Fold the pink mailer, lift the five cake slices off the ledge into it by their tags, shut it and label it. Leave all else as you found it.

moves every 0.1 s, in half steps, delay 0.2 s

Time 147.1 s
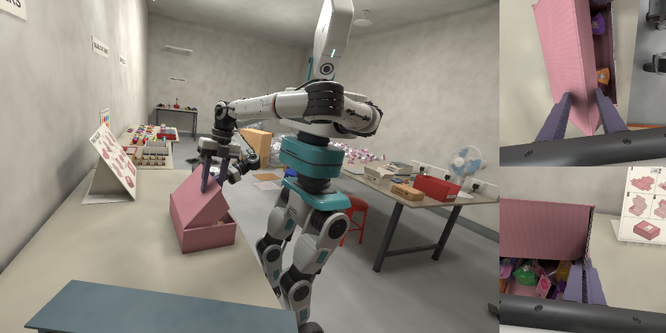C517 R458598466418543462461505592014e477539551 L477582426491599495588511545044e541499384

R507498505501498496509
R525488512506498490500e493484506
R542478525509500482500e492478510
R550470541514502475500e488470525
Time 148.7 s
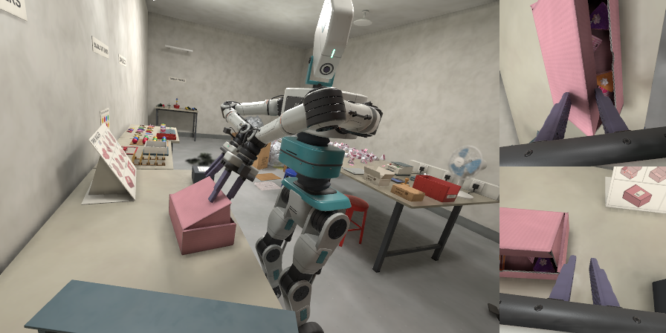C517 R464591486442577474461502592025e475522571 L483594429456587477577550540045e543503383

L513512505516500470518
L513510505518500466500
L509508506518500466514
L507512505518500466500
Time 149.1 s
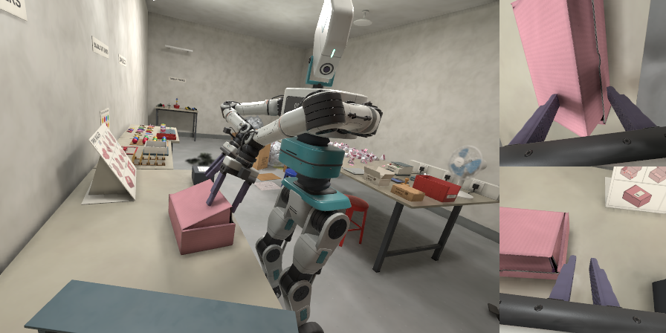C517 R464591486442577474461502592025e475522571 L487598430468593483583536542088e543504383

L503516503517500468505
L502524501516500470500
L498528499513500477500
L498526499507500488500
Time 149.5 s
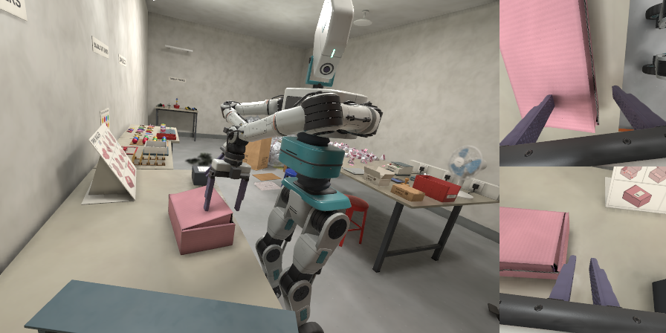C517 R464591486442577474461502592025e475522571 L488600431492600496589509545107e542505383

L500520500
L500512500
hold
hold
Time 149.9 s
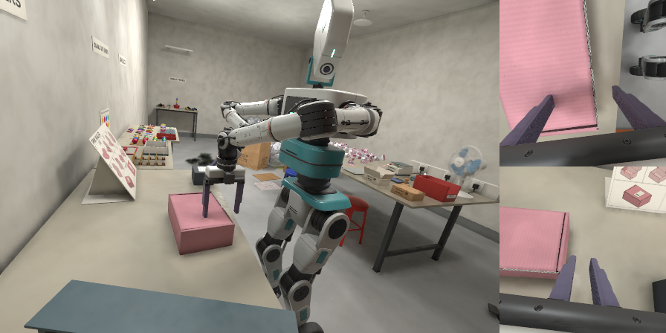C517 R464591486442577474461502592025e475522571 L488604431499600500589501546107e540509385

hold
hold
R498502499
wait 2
R492504542493524491505 L500474500e501482498
R482506583484548481509 L501442498e507464494
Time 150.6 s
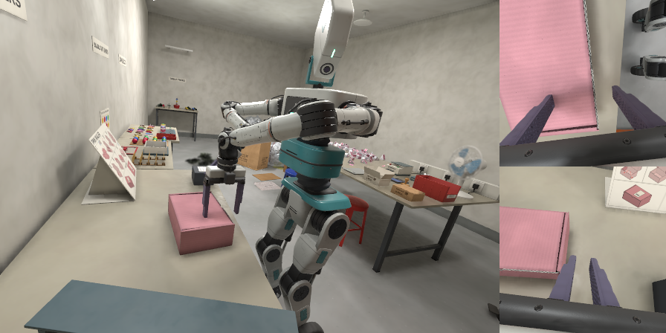C517 R464591486442577474461502592025e475522571 L488604431499600499589501546107e540509385

R477504598482556476500 L508428495e517462485
R471504596482556476514 L520436486e525462480
R467504595483554476500 L533448470
R469504595483554476504 L545456462
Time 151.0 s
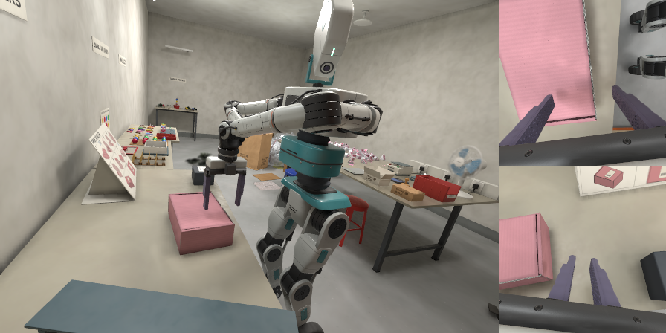C517 R461592500445582483490514598034e479521583 L488594431499600500589500545107e542504383

R476504596483556478500 L550458459
R484506595483556478500 L550460459
R498504594483554476500 L551462458
R509504594483554476500 L548464461
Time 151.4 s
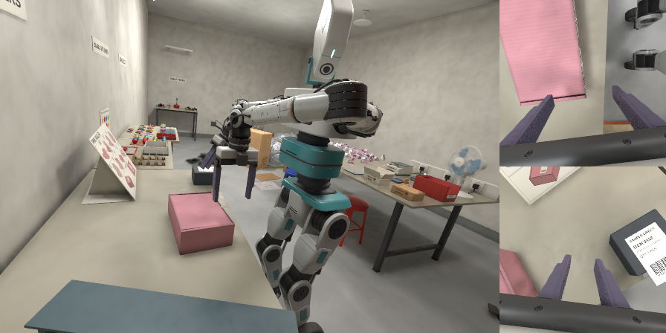C517 R454593521455589492534525590043e489518600 L497584423499600500589501545107e553497375

R523504595483554476500 L528478477
R534504595483554476503 L509494493
R536504594483556476500
R535504587485552479500 L500500500
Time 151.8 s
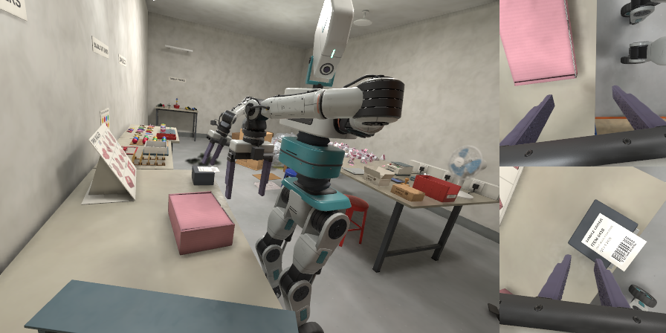C517 R456593542469595496572526564043e503513614 L506576416499600500589501545107e565495369

R525502553490530487500
R509502516498510495500
hold
R498500499
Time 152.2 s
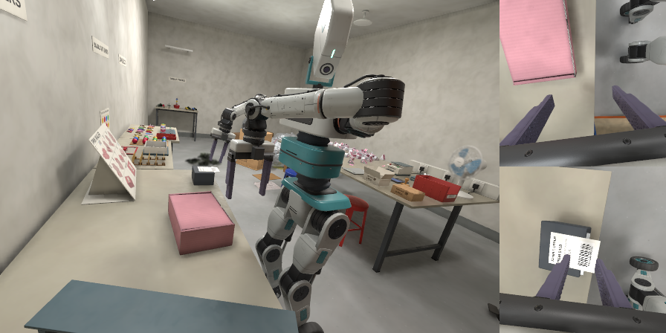C517 R463594559481598493593520532046e519507622 L507576416500600500589500545107e564495369

hold
hold
hold
R507524503495498519500
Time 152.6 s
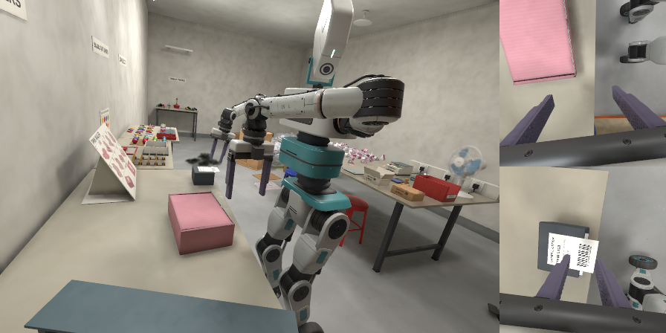C517 R463594560482598494593519532046e518507622 L507576415500600500589500545107e564495369

R516544504489498534500
R513542499490498526500
R500536494493498512500
R490534494
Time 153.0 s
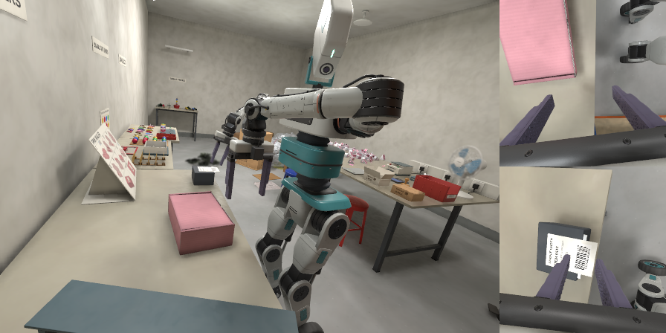C517 R465599560470595490589532531046e524505624 L507576415500600500589500545107e564495369

R487530495500500500500
R485516494
R483500493
R485484494
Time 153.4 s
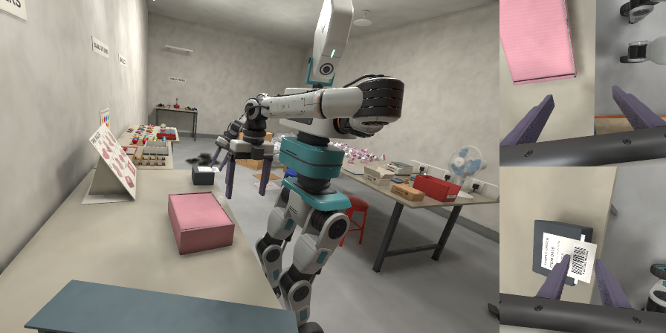C517 R464606559465593487587538531046e521506623 L507576415500600500589500545107e564495369

R485472494
R487470495
R485470494
R483472493
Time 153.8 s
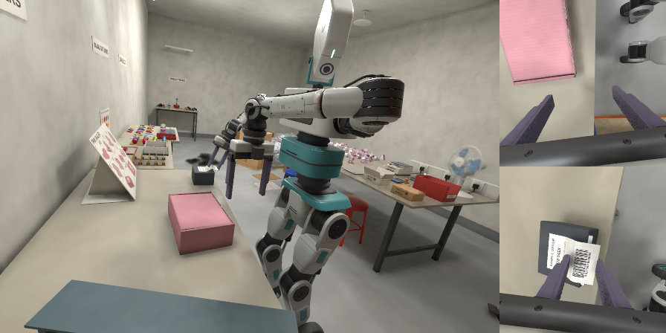C517 R461604558465593487587537531046e520506623 L507576416500600500589500545107e564495369

R481474493
R479476494
R479480494501500498488
R492494499507500483500
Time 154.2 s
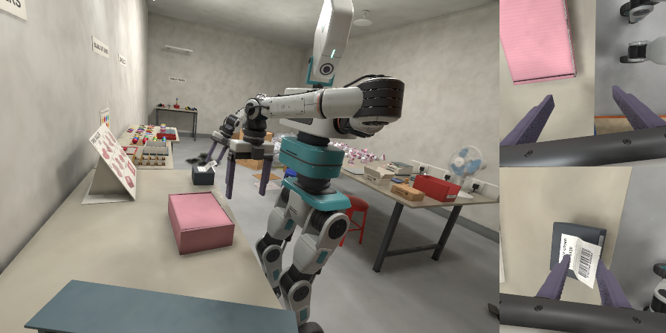C517 R457598556465593487587537531046e520506622 L507576415500600500589500545107e564495369

R509510504512500468476
R517516505515500463500
R517518505512500464500
R513522505509500476500e461510478
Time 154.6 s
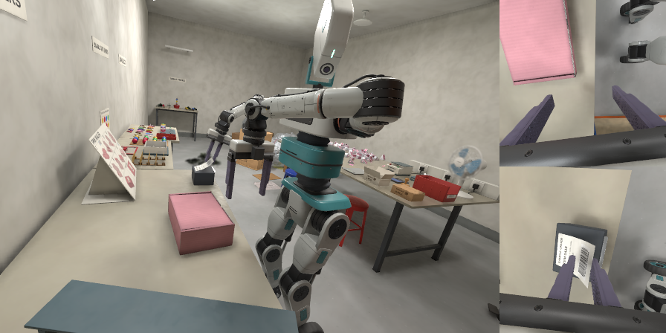C517 R455596556477597492591525533022e514509620 L507576416500600500589500545107e564495369

R511530504506500485500e474506483
R509532504504500491500e483506489
R507530503503500493478e487506490
R504518501
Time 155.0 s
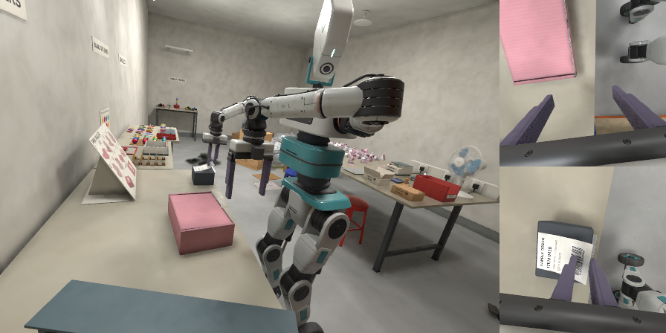C517 R459601557497600499594504534022e505512615 L506576415500600500589500545107e564495369

hold
hold
hold
hold
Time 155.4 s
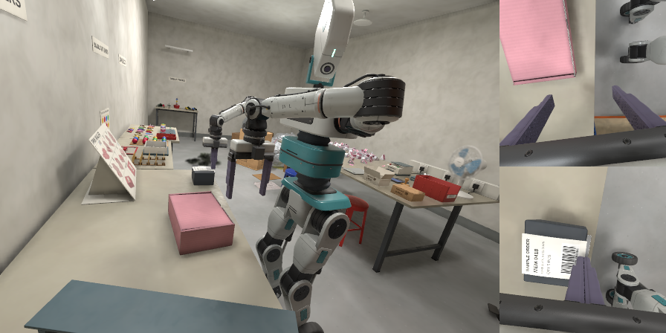C517 R460605558500600500594500534000e503512613 L507576416500600500589500545107e564495369

R500496500
R491480496
R481462493
R478454491
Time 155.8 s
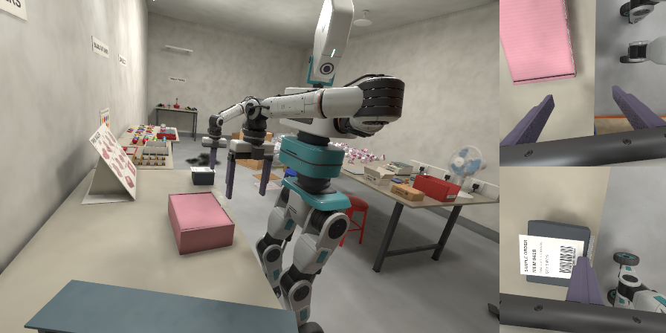C517 R460605558500600500594500534000e503512613 L507576415500600500589500545107e564495369

R476452491
R478450491
R483444495
R488432497
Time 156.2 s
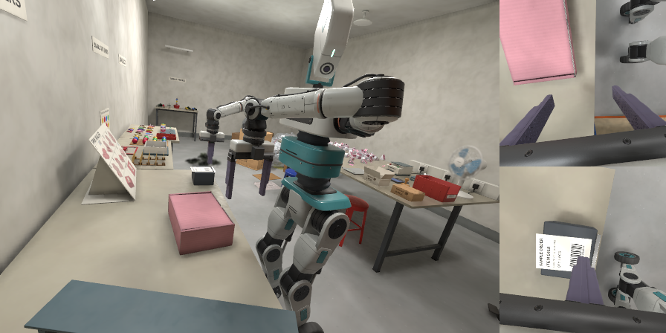C517 R455596556500600500594500534000e502511612 L507576415500600500589500545107e564495369

R494430498
R498454499
hold
hold
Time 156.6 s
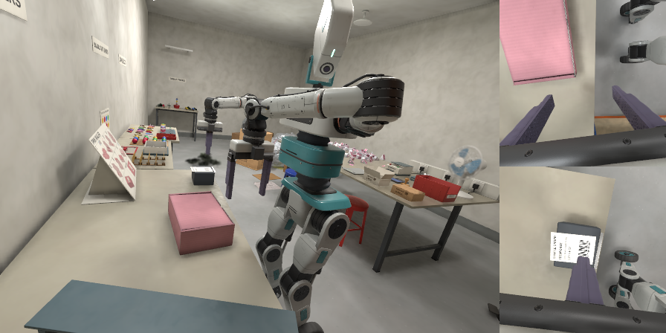C517 R452582555500600500594500534000e501510612 L507576415500600500589500545107e564495369

hold
R478522491506500485510
R455542483511500472519
R445552476513500466500e412520406
